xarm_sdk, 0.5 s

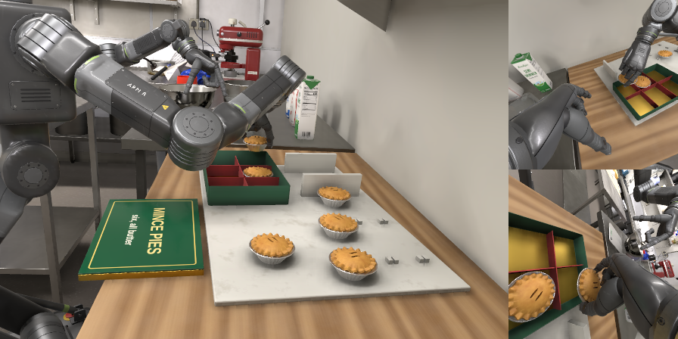R 493 -288 103, 33 10 -94, -28 96 0, 44, tips 15 6 125, 15 88 126, 6 44 69, -10 41 61, -22 41 55. L 473 -54 200, -24 -35 -91, -83 56 1, 72, tips 16 12 123, 16 -106 124, 6 -44 75, -10 -40 66, -22 -39 60. Base. Camera -175 -1083 375, 61 72 -33, 78 -62 7
right.set_servo_cartesian([493.0, -288.4, 103.1, 179.9, 20.0, -163.7])
right.set_gripper_position(393)
right.move_thumb(14.9, 6.3, 124.6)
right.move_index(14.9, 87.7, 125.9)
right.move_middle(6.1, 43.6, 68.6)
right.move_ring(-9.9, 40.8, 60.9)
right.move_little(-21.7, 40.5, 55.4)
left.set_servo_cartesian([472.8, -53.8, 200.4, 179.7, -24.9, -123.8])
left.set_gripper_position(635)
left.move_thumb(15.5, 12.0, 123.1)
left.move_index(15.7, -105.5, 123.7)
left.move_middle(6.0, -43.9, 74.7)
left.move_ring(-9.8, -40.1, 66.5)
left.move_little(-21.6, -39.3, 59.7)
base.move(0.0, 0.0, 0.0)

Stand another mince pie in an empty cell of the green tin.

right.set_servo_cartesian([488.1, -281.6, 94.4, 179.6, 20.0, -163.8])
right.set_gripper_position(262)
right.move_thumb(14.9, 9.9, 125.2)
right.move_index(15.0, 84.6, 126.0)
right.move_middle(6.0, 43.7, 68.5)
right.move_ring(-10.0, 40.9, 61.1)
right.move_little(-21.4, 40.5, 55.4)
left.set_servo_cartesian([472.8, -53.9, 200.4, 179.7, -24.9, -123.8])
left.set_gripper_position(632)
left.move_thumb(15.4, 12.1, 122.6)
left.move_index(15.9, -105.6, 123.7)
left.move_middle(6.0, -43.9, 74.6)
left.move_ring(-10.0, -40.0, 66.8)
left.move_little(-21.4, -39.3, 59.6)
base.move(-0.1, -0.1, 0.0)
